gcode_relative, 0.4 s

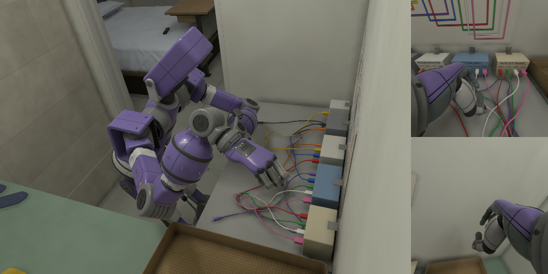R 607 -368 447, 46 -6 -89, 78 -45 43, 10, tips 17 29 107, 18 65 108, 7 43 74, -10 41 66. L 497 -53 105, 20 -48 -85, -94 -33 -3, 11, tips 17 -27 106, 18 -64 107, 6 -43 74, -10 -40 66. Base. Camera 724 -865 1015, -39 68 -62, 91 38 -15

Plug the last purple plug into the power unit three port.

T1 G91 G1 X0.0 Y0.0 Z0.0 A0.0 B0.0 C0.0 S10.3
T2 G91 G1 X-27.9 Y-24.0 Z-1.1 A3.4 B1.2 C-16.0 S9.9
T2 M100 (thumb) -0.2 0.5 0.5
T2 M100 (index) -0.5 -2.8 1.3
T2 M100 (middle) 0.1 -0.1 0.4
T2 M100 (ring) 0.0 -0.7 -0.3
